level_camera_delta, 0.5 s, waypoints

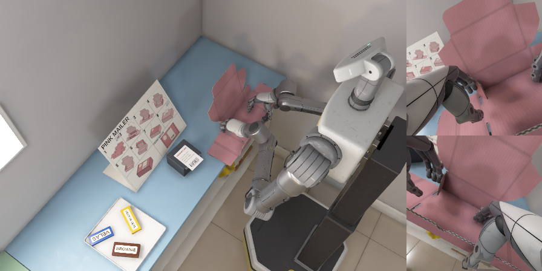R 290 1721 1189, -1 98 -19, -83 9 55, 96, tips 10 -4 133, 24 106 135, 6 109 135, -11 107 131. L 152 1696 1075, -5 97 24, 85 17 -50, 49, tips 13 -18 134, 24 -83 135, 7 -84 135, -11 -84 131. Base. Camera 2527, 1 85 53, 100 -1 0

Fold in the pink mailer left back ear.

R502513499496500496497t500506502i500497501m500501501r500495500 L492510550517491522499t500499500i501501501m500500500r500499500 B500500500
